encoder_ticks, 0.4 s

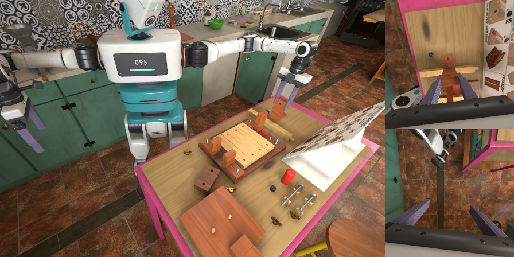R joints 105 85 -91 121 -82 102 -77, 341 -390 174, 0 0 -100, 92 40 0, 128. L joints 90 120 -80 93 95 -101 -83, 176 649 159, 3 -8 -100, 84 54 -2, 48. Torso joints 384. Base. Camera 882 137 678, -73 8 -68, 9 100 1
3241,3019,1018,3426,1120,3205,1174,128,3075,3411,1142,3111,3131,899,1108,48,384,0,0,2048

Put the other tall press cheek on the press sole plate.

3241,3019,1018,3426,1120,3205,1174,128,3079,3364,1149,3154,3117,895,792,38,385,0,0,2048
